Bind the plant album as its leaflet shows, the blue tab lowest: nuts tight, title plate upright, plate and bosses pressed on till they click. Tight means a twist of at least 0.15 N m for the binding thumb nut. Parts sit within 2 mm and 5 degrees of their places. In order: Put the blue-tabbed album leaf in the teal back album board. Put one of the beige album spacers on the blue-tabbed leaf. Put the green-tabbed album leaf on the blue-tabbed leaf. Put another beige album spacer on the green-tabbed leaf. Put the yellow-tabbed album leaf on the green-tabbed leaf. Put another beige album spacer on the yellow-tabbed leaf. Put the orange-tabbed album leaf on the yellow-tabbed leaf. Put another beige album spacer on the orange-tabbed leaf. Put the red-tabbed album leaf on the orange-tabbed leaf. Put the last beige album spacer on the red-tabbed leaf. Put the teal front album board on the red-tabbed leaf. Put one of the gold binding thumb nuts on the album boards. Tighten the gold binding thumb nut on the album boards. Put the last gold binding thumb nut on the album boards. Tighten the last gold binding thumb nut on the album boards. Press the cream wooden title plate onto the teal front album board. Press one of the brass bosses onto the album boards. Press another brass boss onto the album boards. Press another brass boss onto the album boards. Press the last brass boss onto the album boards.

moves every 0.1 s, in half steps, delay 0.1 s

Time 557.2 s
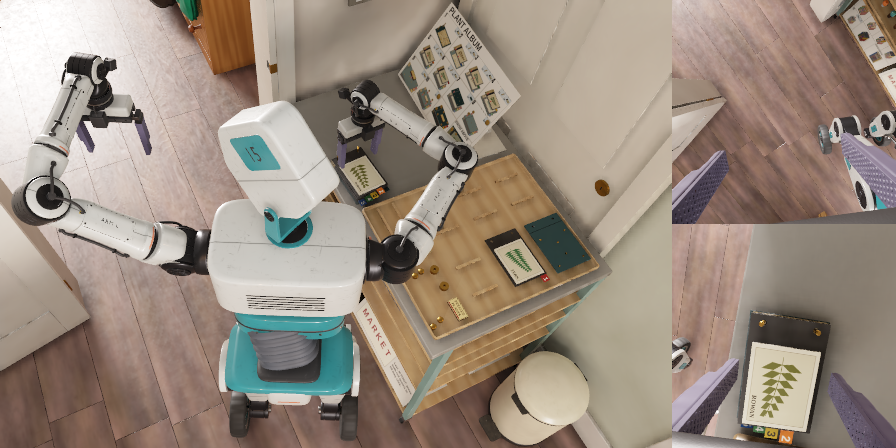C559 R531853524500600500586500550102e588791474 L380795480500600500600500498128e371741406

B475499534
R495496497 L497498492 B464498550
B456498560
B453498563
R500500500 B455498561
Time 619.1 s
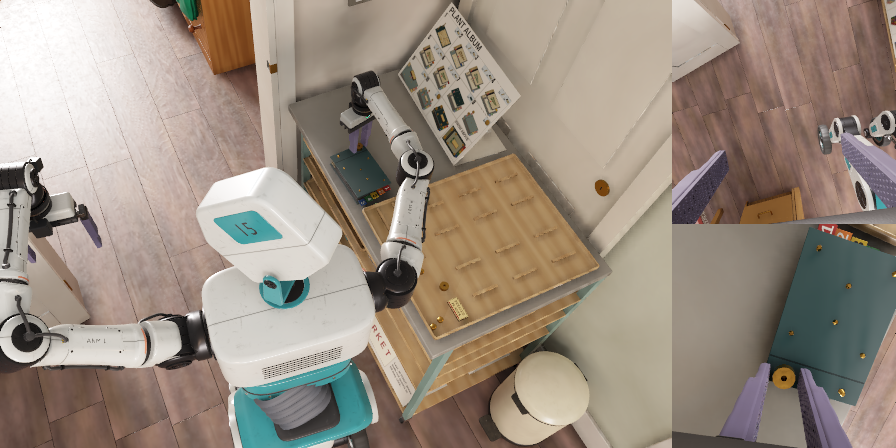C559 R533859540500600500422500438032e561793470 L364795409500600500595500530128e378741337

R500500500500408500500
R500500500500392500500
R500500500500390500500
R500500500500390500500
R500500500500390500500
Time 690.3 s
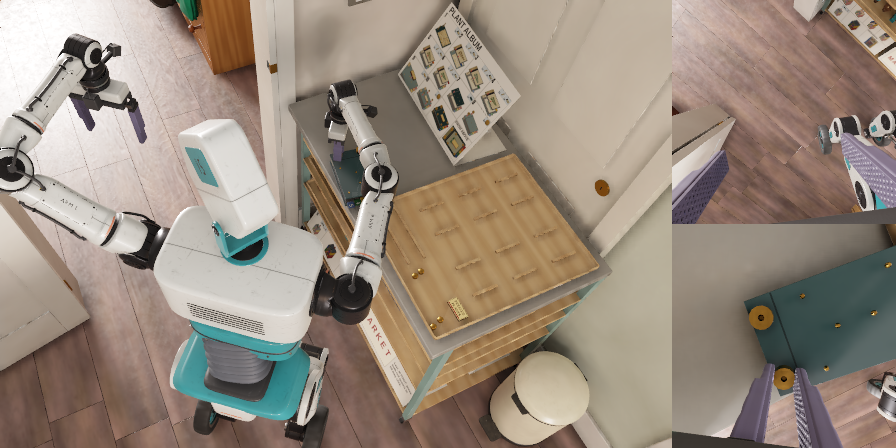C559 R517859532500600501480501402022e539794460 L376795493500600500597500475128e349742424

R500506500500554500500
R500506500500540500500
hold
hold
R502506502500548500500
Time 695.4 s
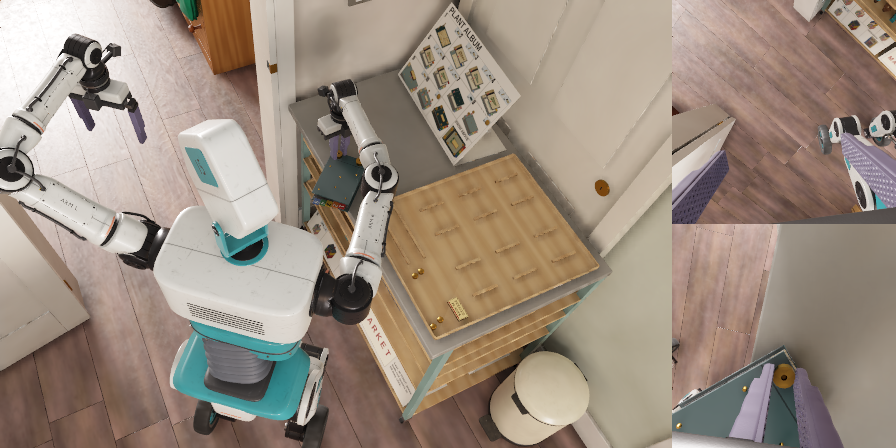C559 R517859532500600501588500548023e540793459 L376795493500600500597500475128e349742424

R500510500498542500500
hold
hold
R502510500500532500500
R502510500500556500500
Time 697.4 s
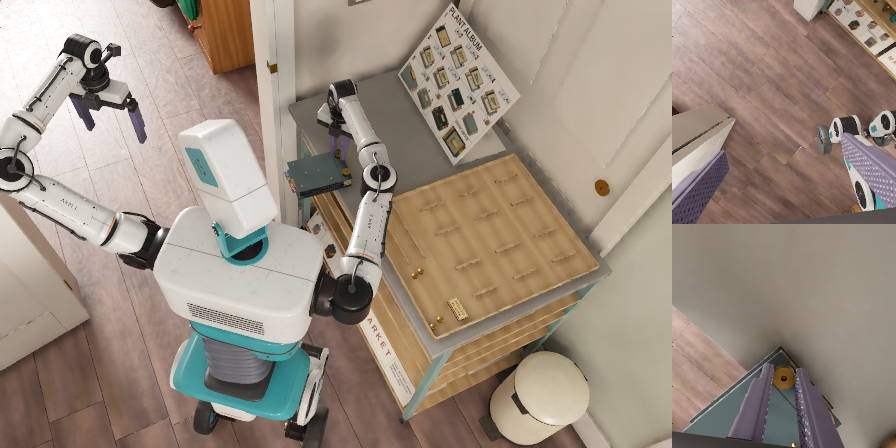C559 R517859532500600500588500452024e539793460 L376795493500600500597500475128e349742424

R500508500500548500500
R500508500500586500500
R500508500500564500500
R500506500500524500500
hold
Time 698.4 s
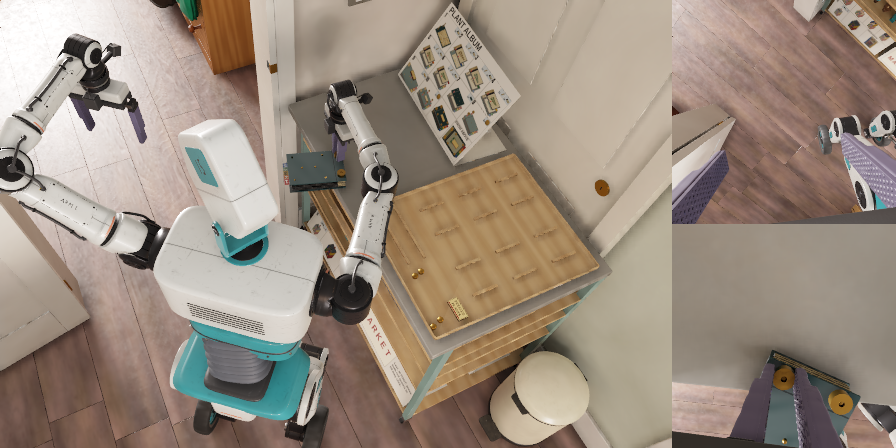C559 R517859532500600500526500404022e539794460 L376795493500600500597500475128e349742424

hold
hold
R502506500500532500500
R502506500500556500500
R500506502500540500500
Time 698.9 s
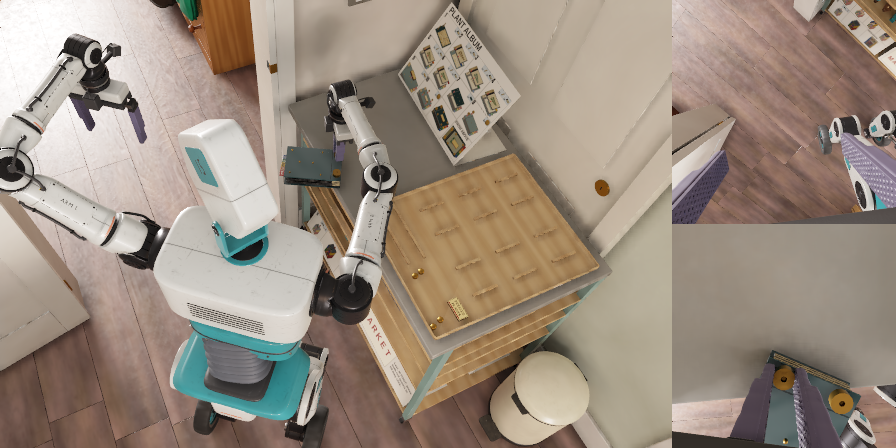C559 R517859532500600500508500400022e539794460 L376795493500600500597500475128e349742424

R500506502500514500500
hold
hold
R500506500500532500500
R500506500500556500500
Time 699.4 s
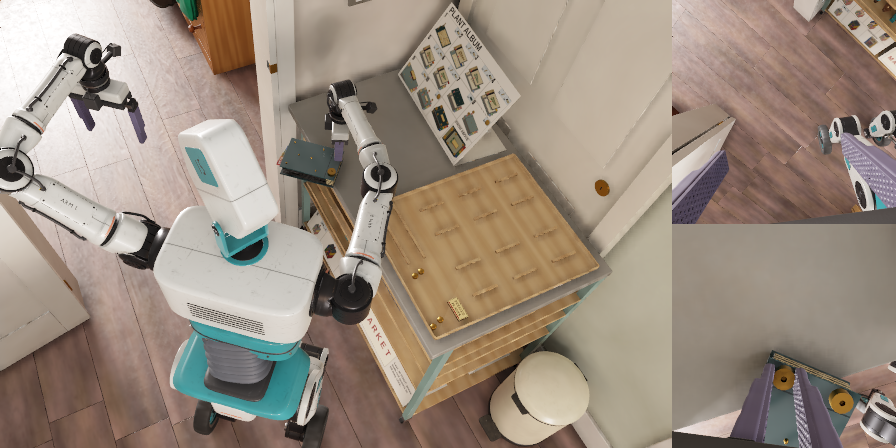C559 R517859532500600500495500400022e539794460 L376795493500600500597500475128e349742424

R502506500500540500500
hold
R500506500500504500500
hold
hold
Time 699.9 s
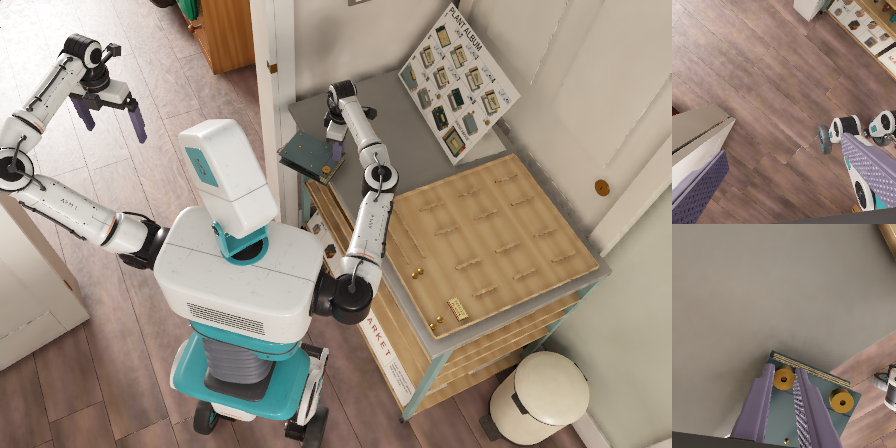C559 R517859532500600501472501404022e539794460 L376795493500600500597500475128e349742424

R500500502
R500496502500502500512
hold
R500496500
hold
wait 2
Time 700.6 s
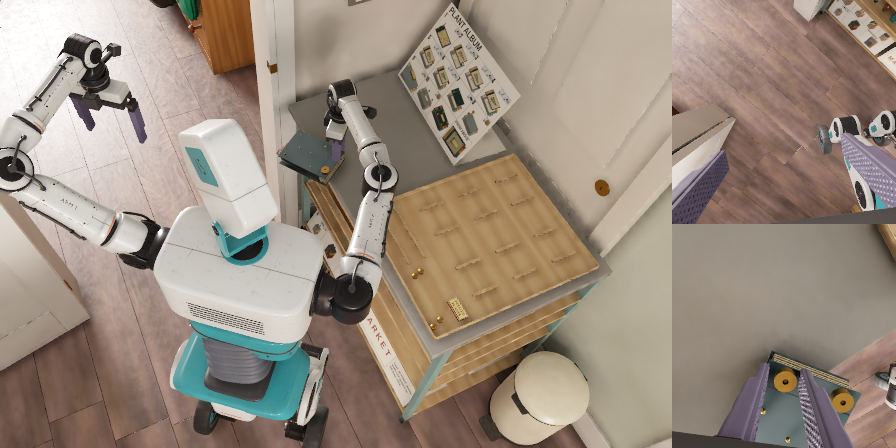C559 R517858532500600501471501404034e539793460 L376795493500600500597500475128e349742424

hold
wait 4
R500502498
hold
hold
R500506500
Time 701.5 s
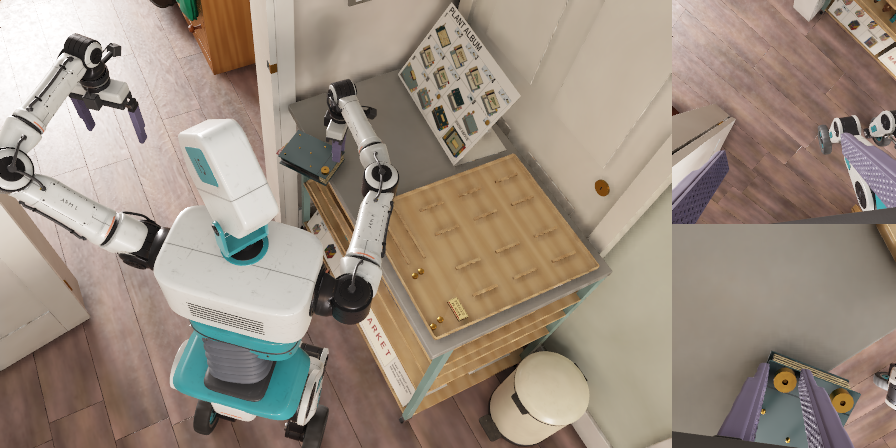C559 R517859532500600501471501404034e540793459 L376795493500600500597500475128e349742424

R498508500498500502479
hold
R498502500500500500500
hold
hold
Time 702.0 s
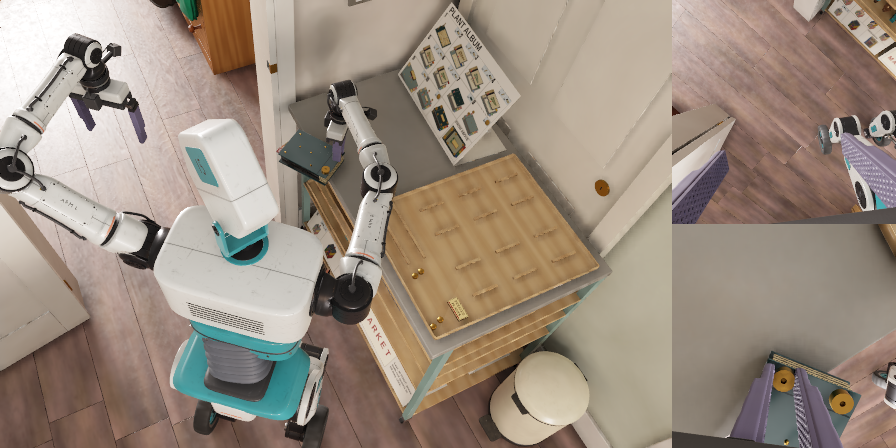C559 R517860532500600500471500404022e539794460 L376795493500600500597500475128e349742424

hold
R500500502500488500500
R500500502500476500500
R500500500500468500500
R500500500500464500500
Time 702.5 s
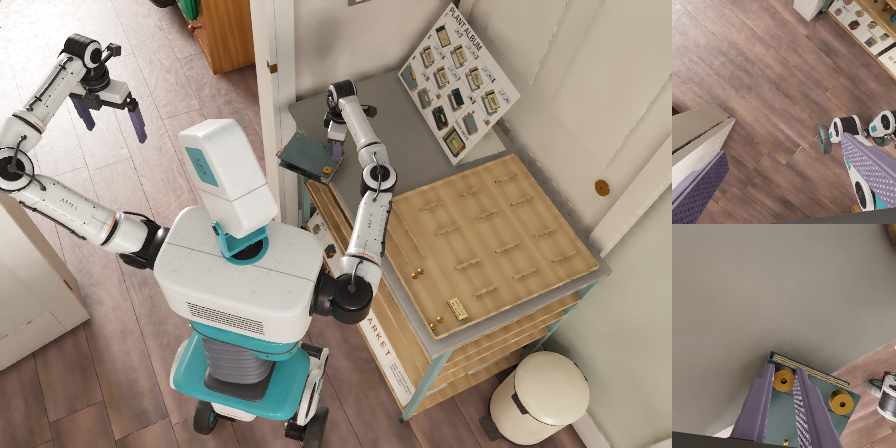C559 R517860532500600500486500401022e539794460 L376795493500600500597500475128e349742424

R500500500500460500500
R500500500500456500500
R500500500500452500500
R500500500500450500500
R500500500500446500500
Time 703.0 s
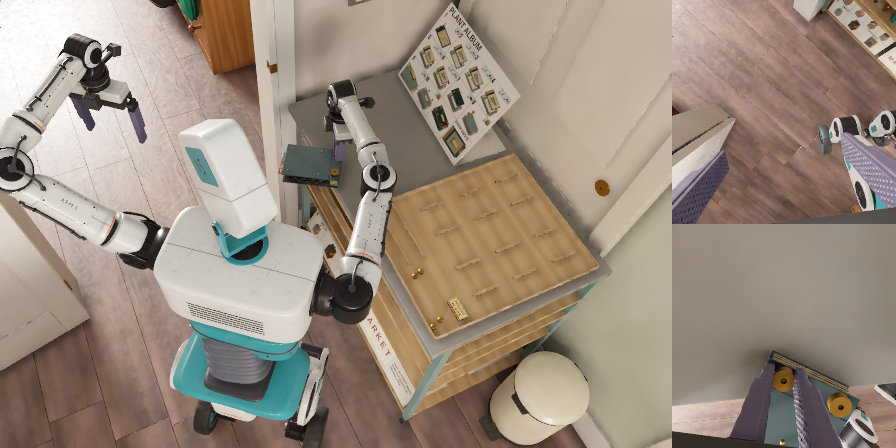C559 R517859532500600500528500404022e538794460 L376795493500600500597500475128e349742424

R500500500500444502500
R500500500500442502500
R502500500500440500500
R500500502500438500500
R500502502502438500500
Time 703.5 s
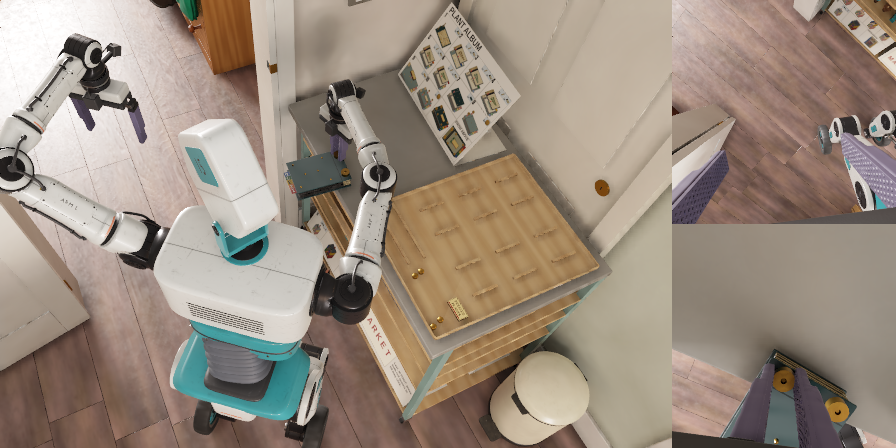C559 R517859532500600500575499434022e538794460 L376795493500600500597500475128e349742424

R500500500502438502500
R502500502502438502500
R500500502500438502500
R500500502500440500500
R500500500502442500500
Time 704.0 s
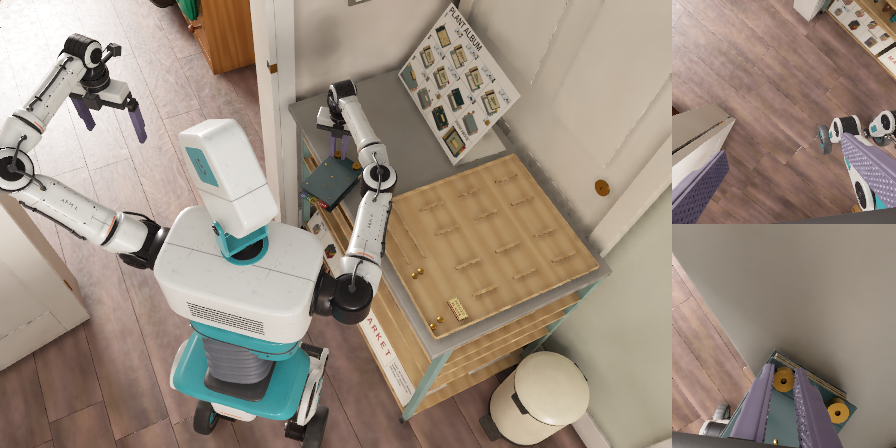C559 R517860532500600500599500487022e538794460 L376795493500600500597500475128e349742424

R500500500502442500500
R500500502500444500500
R500500502500448500500
R500498500500452500500
R500498500502454500500
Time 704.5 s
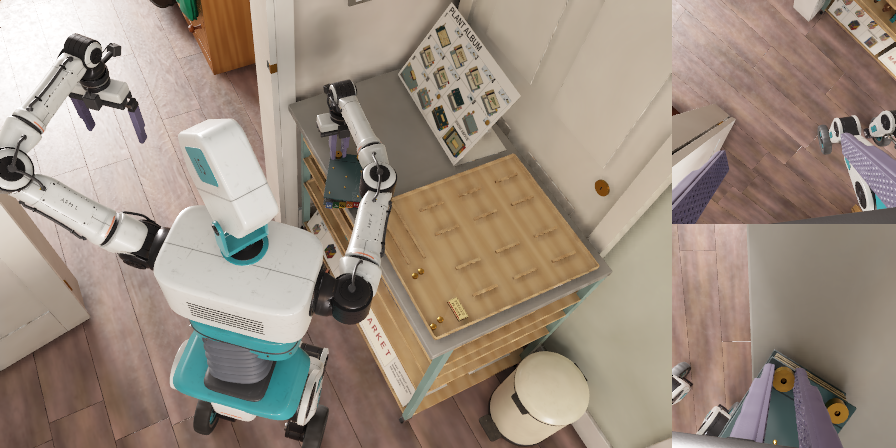C559 R517860532500600500593500537022e538794460 L376795493500600500597500475128e349742424

R500498500502458500500
R500498502500462500500
R500498502500468500500
R500498500500472500500
R500498498500484500500
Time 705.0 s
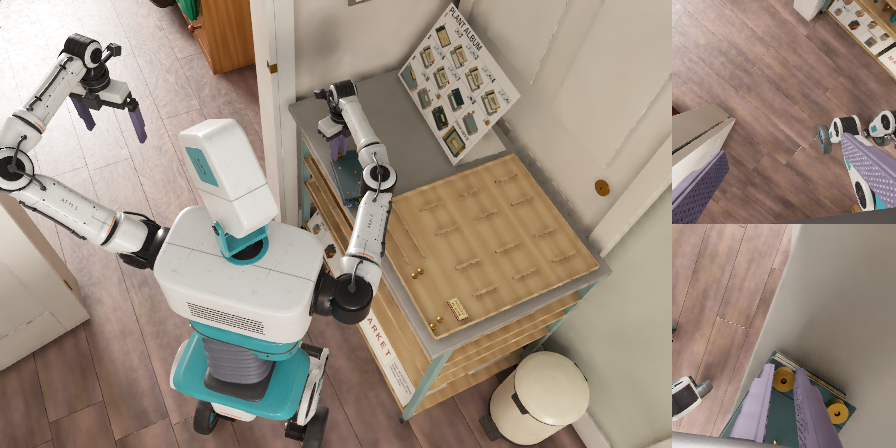C559 R517860532500600500575500567022e539794460 L376795493500600500597500475128e349742424

hold
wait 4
R498496500
R498494500
hold
hold
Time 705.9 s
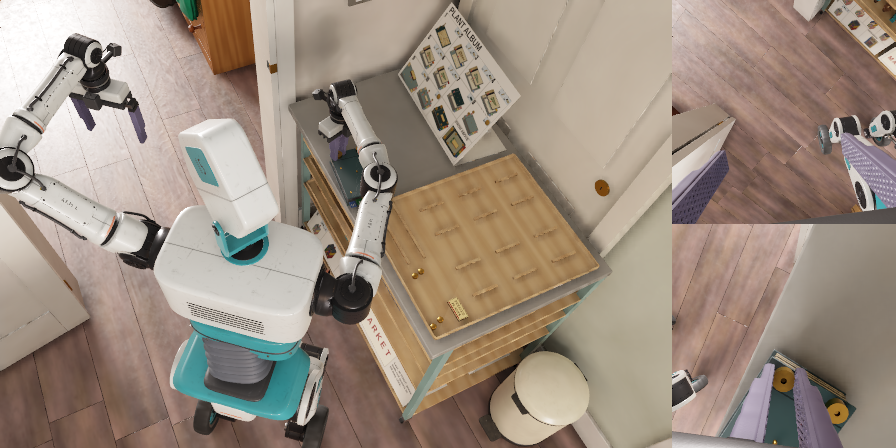C559 R517859532499600500573500568022e539794460 L376795493500600500597500475128e349742424

hold
R502498500500492498500
R504498501500482498500
R507498503500476500500
R509498503500474500500
R506498501500478500500
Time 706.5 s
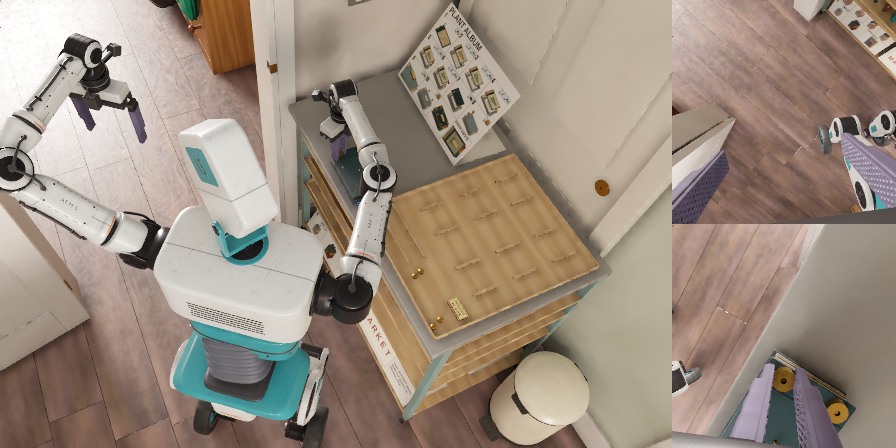C559 R518859532499600500563500577022e538794460 L376795493500600500597500475128e349742424

R504498501500484500500
R502498502500490500500
hold
hold
R500502500
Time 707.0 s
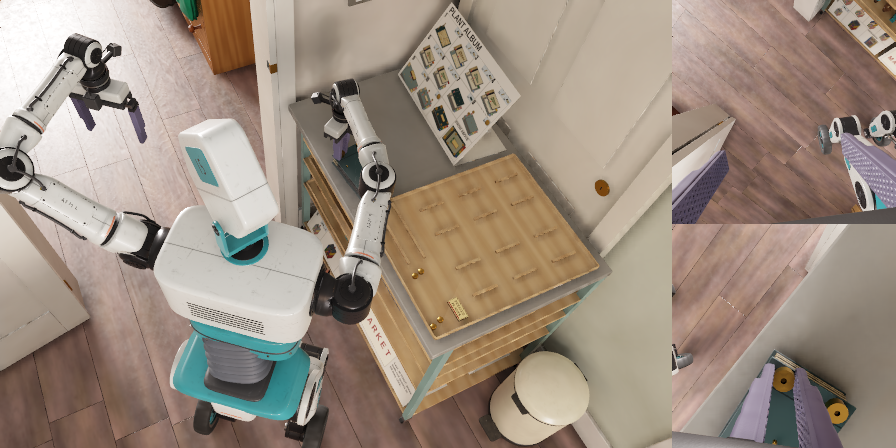C559 R519859533500600500555500584022e538794460 L376795493500600500597500475128e349742424

R500506500500502500500
R500506500500514500500
R500504500500526500500
R500504500500528500500
R500504500500522500500
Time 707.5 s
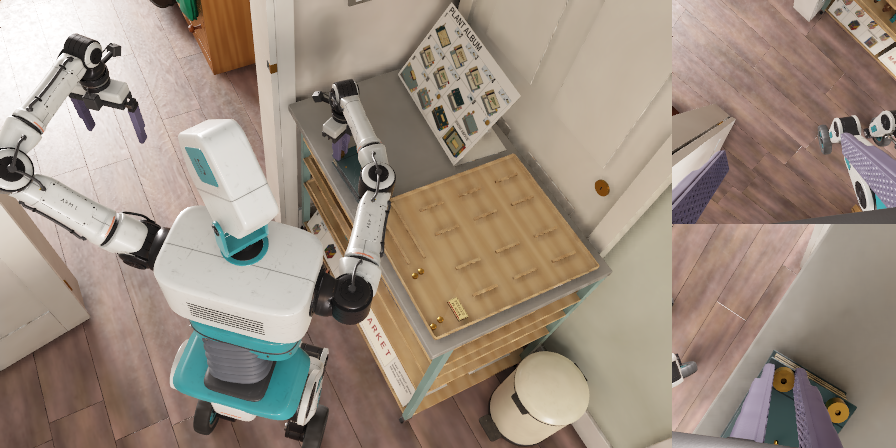C559 R519860533500600500566500575022e538794460 L376795493500600500597500475128e349742424

R500504500500514500500
hold
hold
R502500500
R502494500500500500500
R500494500500488500500
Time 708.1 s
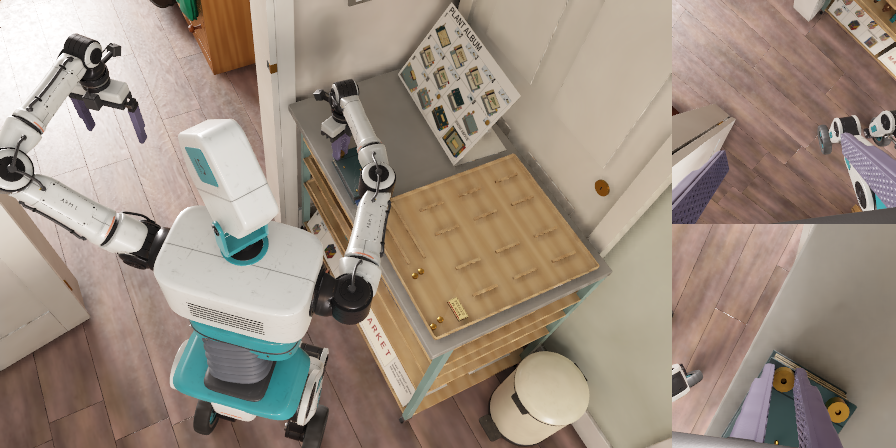C559 R519860533500600500570500572022e538794460 L376795493500600500597500475128e349742424

R500494500500476500510
R500494500500480498500
hold
hold
R500500498
